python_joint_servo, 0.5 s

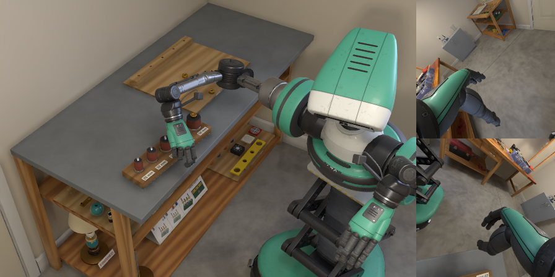R joints -22 82 53 107 119 -87 -59, 426 -383 143, 2 -2 -100, 29 96 -1, 34, tips 15 22 124, 23 71 125, 6 71 125, -10 40 66, -21 39 59. L joints 129 75 -69 125 91 -98 50, 440 249 308, 0 0 -100, -100 0 0, 96, tips 15 12 123, 21 -106 124, 4 -106 125, -13 -107 122, -28 -104 102. Torso joints 134. Base. Camera 1228 555 1337, -52 -54 -67, -72 69 1
right.servo_j([-0.380, 1.423, 0.922, 1.871, 2.073, -1.512, -1.031])
right.gripper.move(0.034)
right.move_thumb(0.015, 0.022, 0.124)
right.move_index(0.023, 0.071, 0.125)
right.move_middle(0.006, 0.071, 0.125)
right.move_ring(-0.010, 0.040, 0.066)
right.move_little(-0.021, 0.039, 0.059)
left.servo_j([2.246, 1.301, -1.199, 2.189, 1.592, -1.715, 0.877])
left.gripper.move(0.096)
left.move_thumb(0.015, 0.012, 0.123)
left.move_index(0.021, -0.106, 0.124)
left.move_middle(0.004, -0.106, 0.125)
left.move_ring(-0.013, -0.107, 0.122)
left.move_little(-0.028, -0.104, 0.102)
torso.move(0.134)
base.move(0.000, 0.000, 0.000)

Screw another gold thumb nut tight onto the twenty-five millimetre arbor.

right.servo_j([-0.349, 1.072, 1.151, 1.980, 1.917, -1.764, -0.915])
right.gripper.move(0.037)
right.move_index(0.023, 0.073, 0.125)
right.move_middle(0.006, 0.073, 0.125)
right.move_little(-0.021, 0.039, 0.060)
left.servo_j([2.246, 1.302, -1.199, 2.188, 1.593, -1.715, 0.876])
